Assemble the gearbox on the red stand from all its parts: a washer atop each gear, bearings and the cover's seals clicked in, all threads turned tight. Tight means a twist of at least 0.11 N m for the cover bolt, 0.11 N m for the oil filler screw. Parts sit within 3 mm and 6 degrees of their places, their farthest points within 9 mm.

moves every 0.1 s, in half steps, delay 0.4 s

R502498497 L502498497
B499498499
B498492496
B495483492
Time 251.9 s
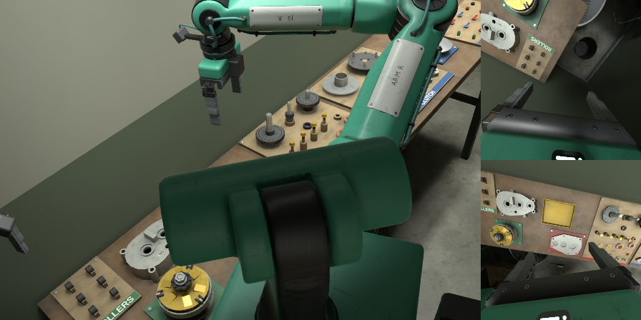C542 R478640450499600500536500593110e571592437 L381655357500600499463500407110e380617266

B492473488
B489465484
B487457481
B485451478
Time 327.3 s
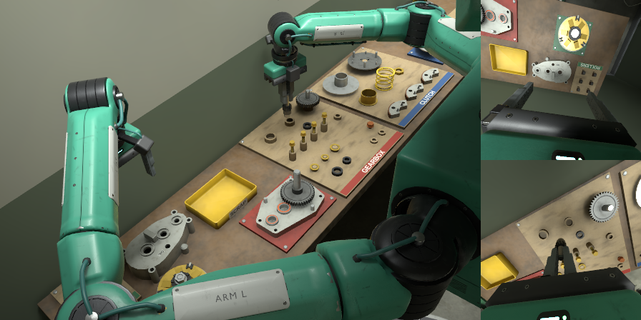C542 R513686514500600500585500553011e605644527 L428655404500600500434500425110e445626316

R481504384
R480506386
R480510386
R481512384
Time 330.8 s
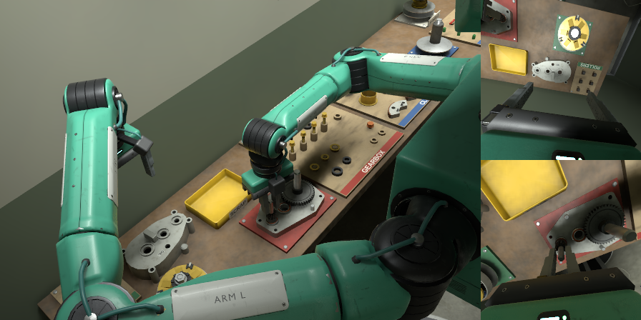C542 R497701428500600500585500553019e558656499 L428655404500600500434500425110e445626316

R528468588
R534480607
R536490611500498500500
R535492613
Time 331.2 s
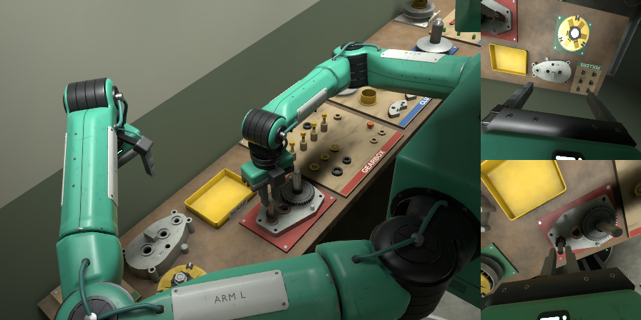C542 R497694430499600500585500553019e558651500 L428655404500600500434500425110e445626316

R535494613500498500512
R535496613500498500500
R535498613500498500500
R535498613500498500500
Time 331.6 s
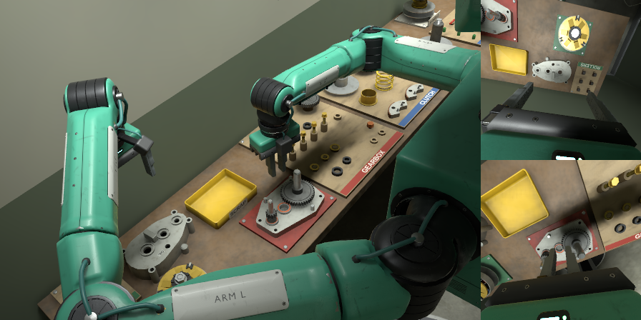C542 R503689450499600500584500554019e572648512 L428655404500600500434500425110e445626316

R535498613500496500500
R535500613
R535502613
R535502613501498498500
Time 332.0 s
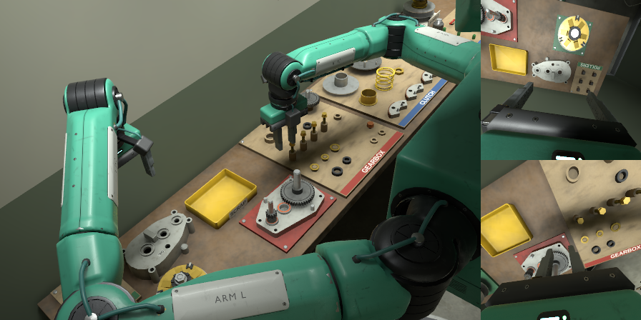C542 R510688474499600500583501556031e590647522 L428655404500600500434500425110e445626316

R535502613
R534504612502498501500
R534506614502498501500
R534508612
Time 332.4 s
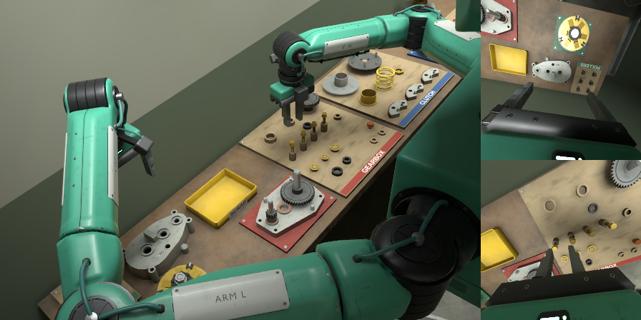C542 R517689497499600499582501557031e606645527 L428655404500600500434500425110e445626316

R533510609500498500500
R532512603
R527514585502498501500
R519520558
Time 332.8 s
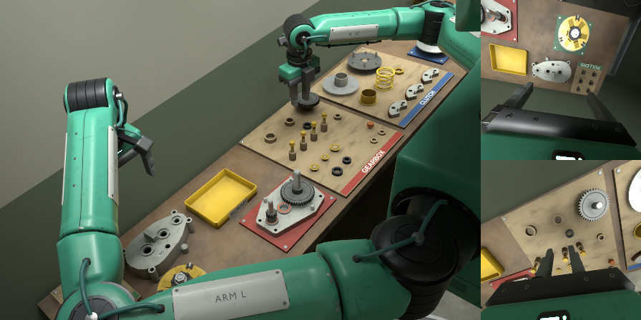C542 R524690521500600500581500559031e617644528 L428655404500600500434500425110e445626316

R510518531
R504508512
hold
hold
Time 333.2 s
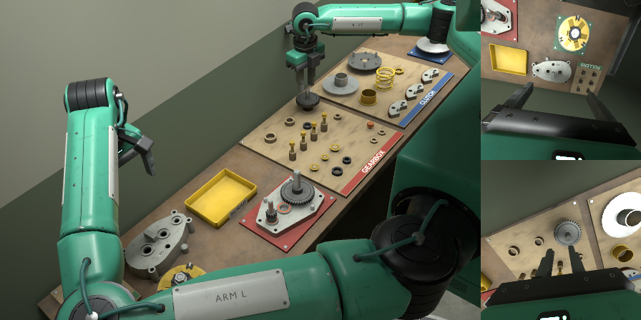C542 R530693542500600499580501560031e623644529 L429655404500600500434500425110e445626316

hold
hold
R502506497
R503520495
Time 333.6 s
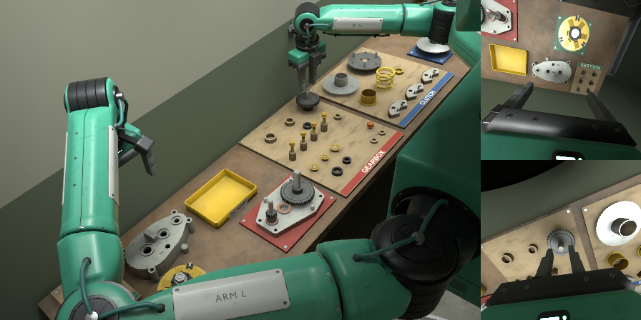C542 R532695547499600500580501560031e624645529 L429655404500600500434500425110e445626316

R505530496
R504534498
R501530498
R501524498
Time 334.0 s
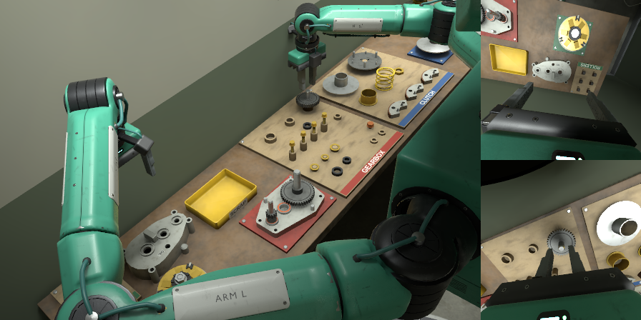C542 R532696546499600500580501560031e624645529 L429655404500600500434500425110e445626316

R501514498500500500469
hold
hold
hold
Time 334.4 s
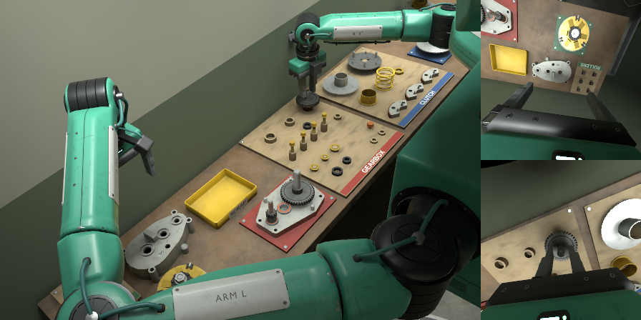C542 R532703546499600500580501560031e625647528 L429655404500600500434500425110e445626316

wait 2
R501490498
R501474498
R499454487
R495442465
R488434439
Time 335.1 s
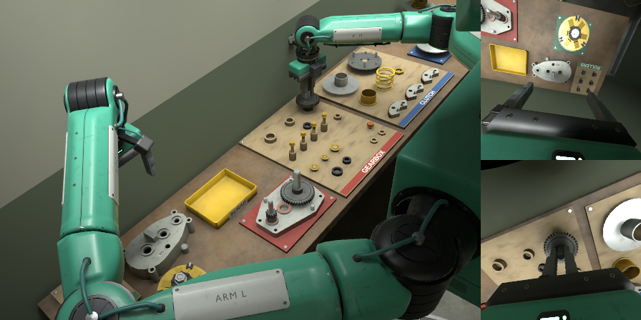C542 R532704546499600500580500560015e624648528 L429655404500600500434500425110e445626316

R481434417
R477438405
R476444400
R475448397
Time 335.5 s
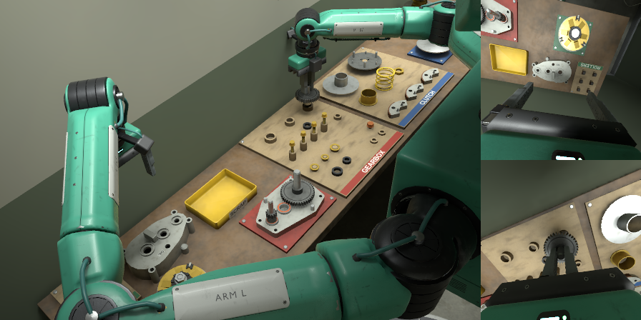C542 R531696542500600500580500560015e624646528 L429655404500600500434500425110e445626316

R476452395
R476452395
R476454395
R477458393
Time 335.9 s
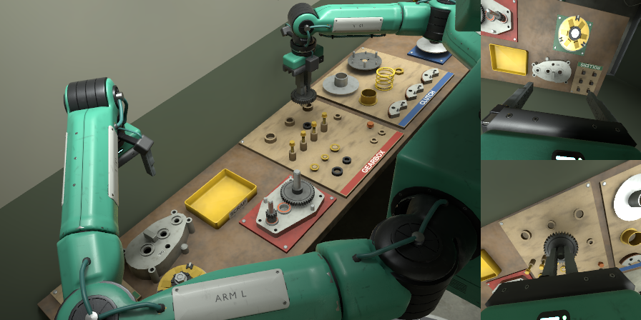C542 R526684523499600500580500560015e620643529 L428655404500600500434500425110e445626316

R476462392
R476464392
R476466392
R476470392500500500500
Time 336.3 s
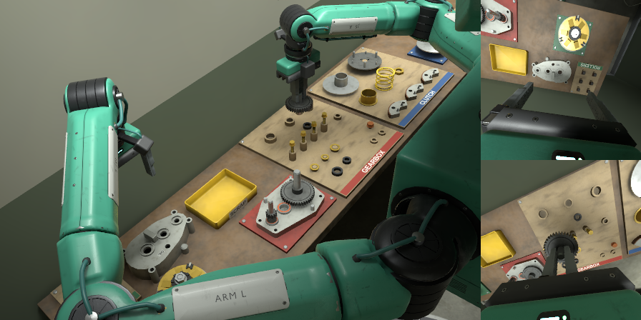C542 R521676501499600500580500560015e610640528 L428655404500600500434500425110e445626316

R475476390
R475484390
R475490390
R477504393
